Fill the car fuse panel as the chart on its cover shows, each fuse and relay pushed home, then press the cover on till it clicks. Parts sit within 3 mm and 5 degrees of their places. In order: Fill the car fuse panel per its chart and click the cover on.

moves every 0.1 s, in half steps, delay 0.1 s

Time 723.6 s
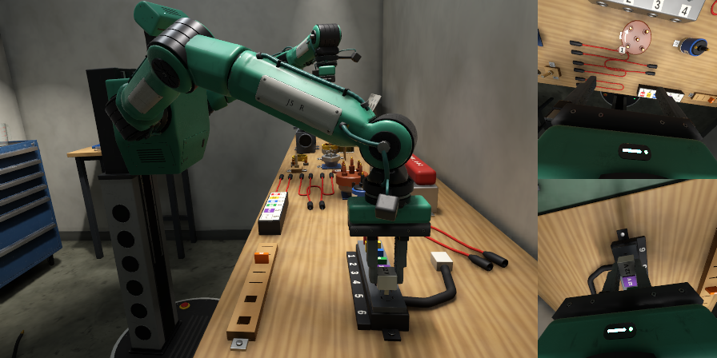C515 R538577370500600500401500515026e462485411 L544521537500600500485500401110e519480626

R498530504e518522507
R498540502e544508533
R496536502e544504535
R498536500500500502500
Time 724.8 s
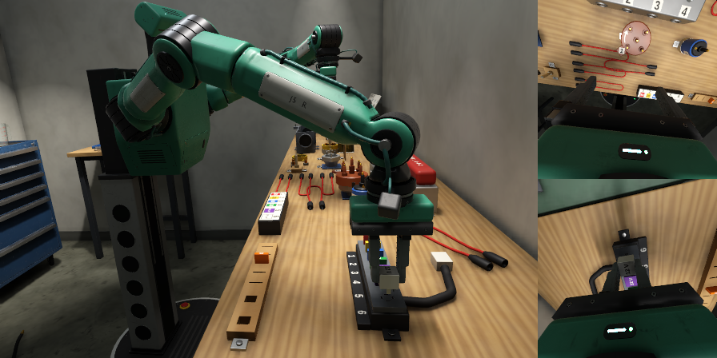C515 R538573370500600500401500515026e463482413 L544521537500600500485500401110e519481626

hold
hold
hold
hold
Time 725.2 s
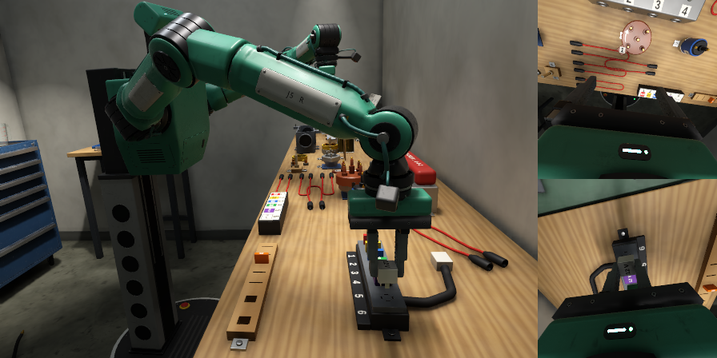C515 R538573370500600500401500515026e463482413 L545521537500600500485500401110e519481626

R496494504
hold
hold
R498506502
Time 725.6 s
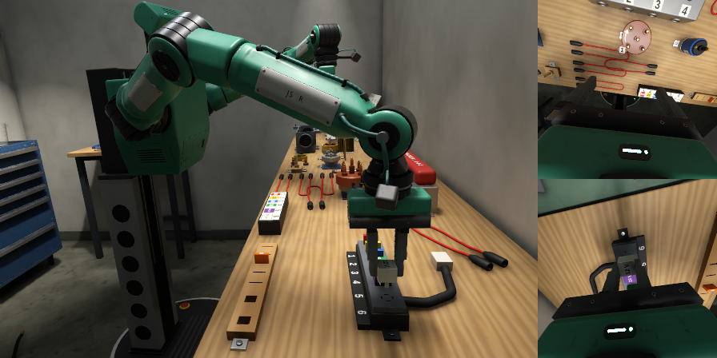C515 R538573370500600500401500515026e462482413 L545521537500600500485500401110e519481626

R498512502e506522496
R498512504e504522494
R498510504e506522494
R498512506e508522495
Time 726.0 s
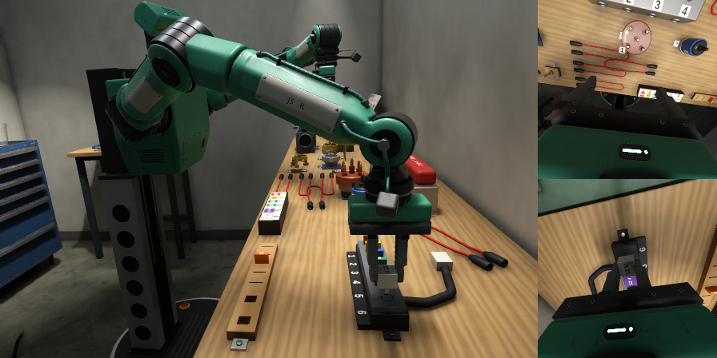C515 R538576370500600500401500515026e462484412 L545521537500600500485500401110e519480626

R496518504e508524495
R496530504e520520507
R496540502e544506533
R498536502e546506535
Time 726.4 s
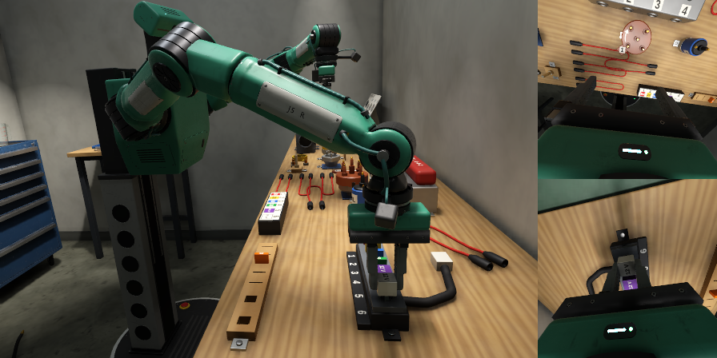C515 R538579371501600499401501515027e465485414 L544520537500600499485500401110e519480626

Re527514518
hold
R496536500
R496530500
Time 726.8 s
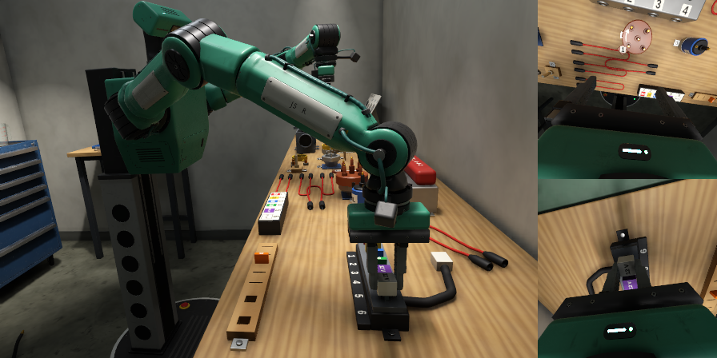C515 R538579371500600499401501515026e468484416 L544521537500600499485499401110e519481625

R496502500e491506491
R496470500e477494484
R496458500e479492485
R494462502e489496493
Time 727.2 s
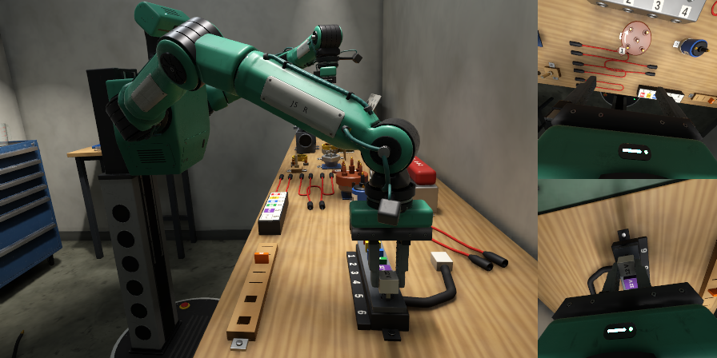C515 R539575370500600500401500515026e464482414 L545521536500600500485500401110e519481625

R494478506
hold
hold
hold
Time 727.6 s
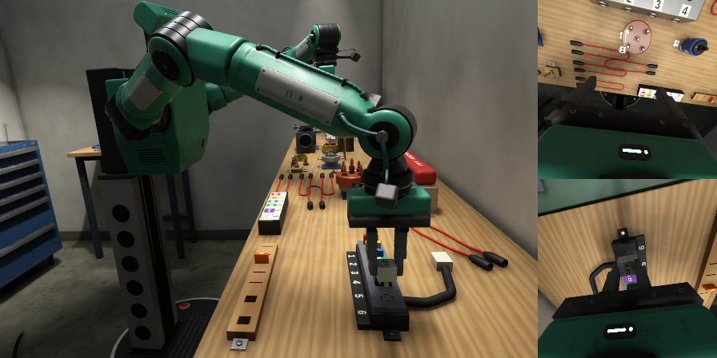C515 R538573370500600500401500515026e463482413 L545521537500600500485500401110e519480626

hold
hold
hold
hold
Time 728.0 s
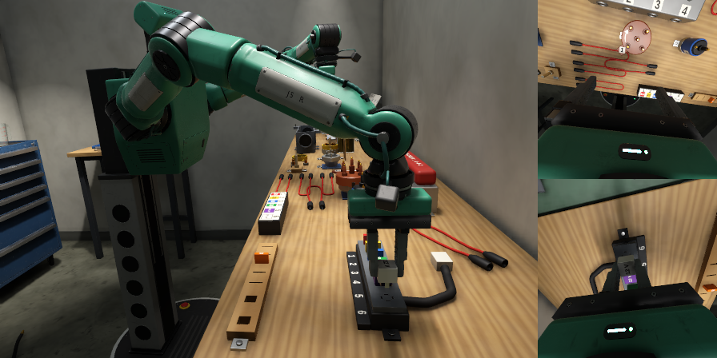C515 R538573370500600500401500515026e462481413 L545521537500600500485500401110e519480626

R498508502
R500516500e510528495
R500518500e506530494
R498516502e504526494
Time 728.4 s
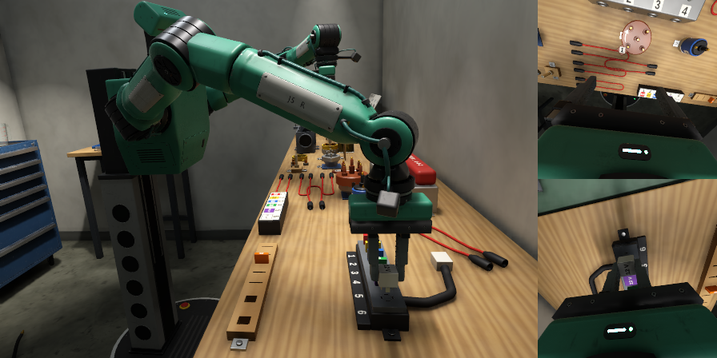C515 R538576370500600500401500515026e463484412 L545521537500600500485500401110e519480626

R496510504e502518496
R496504504e502514498
Re504512500
hold
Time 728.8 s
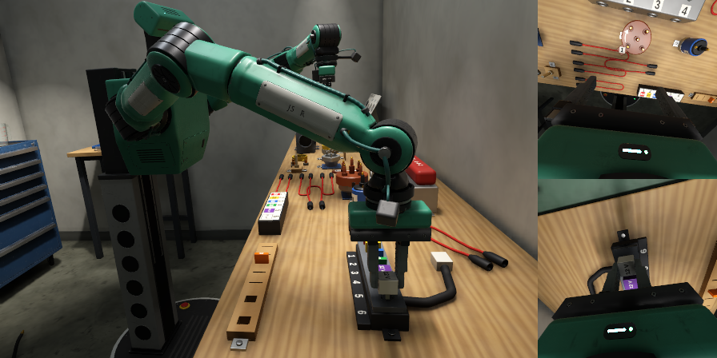C515 R538578370500600500401500515026e462486411 L545521537500600500485500401110e519480626

hold
R500498502
hold
R500500502
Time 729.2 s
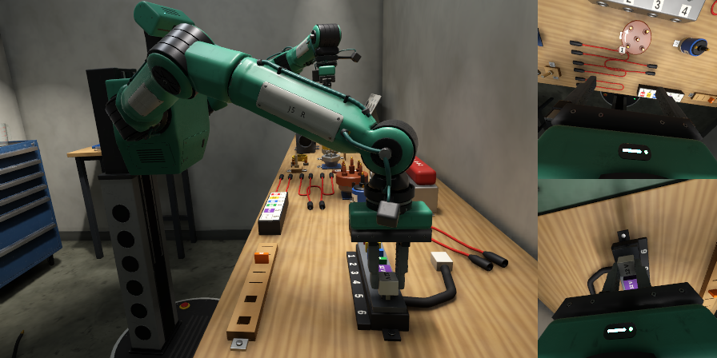C515 R539578370500600500401500515026e462487411 L545521537500600500485500401110e519480626

R498502502
R498504502
R496502502e513506507
R496502502
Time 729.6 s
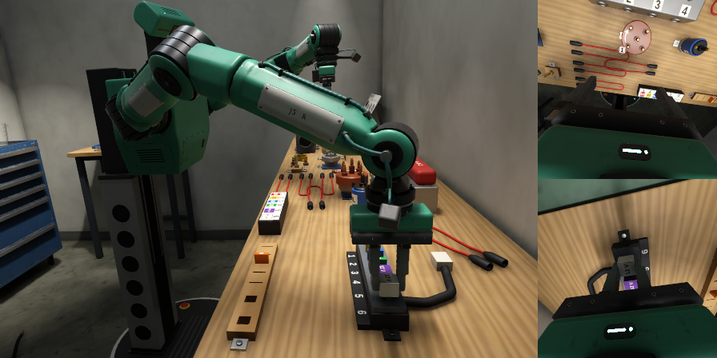C515 R539579370500600500401500515026e463487411 L544521537500600500485500401110e519480626

hold
hold
R498510502e525504516
R496522504e542496533
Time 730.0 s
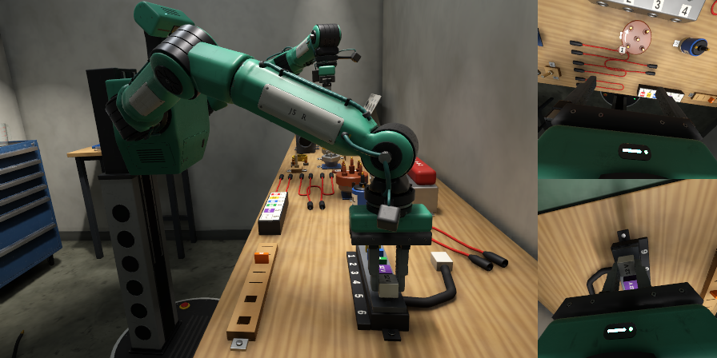C515 R539580370500600500401500515026e464486412 L544521537500600500485500401110e519480626

R496530504e556494550
Re547502541
R494526502
hold
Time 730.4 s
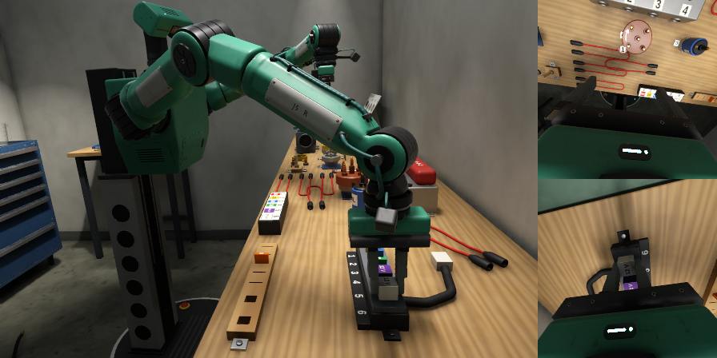C515 R539580370501600499401501515026e471483419 L544521537500600499485499401110e519481625

R494526502
hold
hold
R494530502
R492534505502500500500
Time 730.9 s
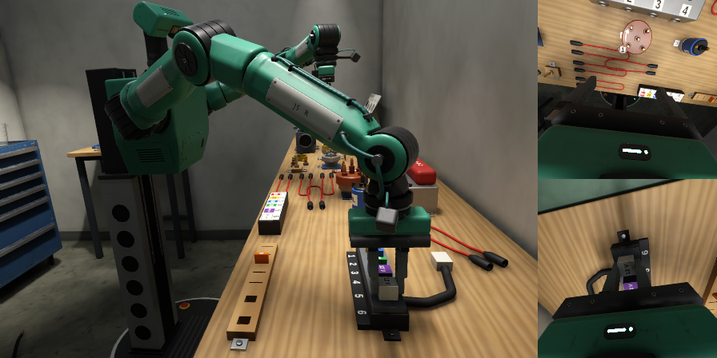C515 R539580370501600498401501515026e471483420 L544521537500600499485499401110e519481625

hold
hold
hold
R494502502e497510492
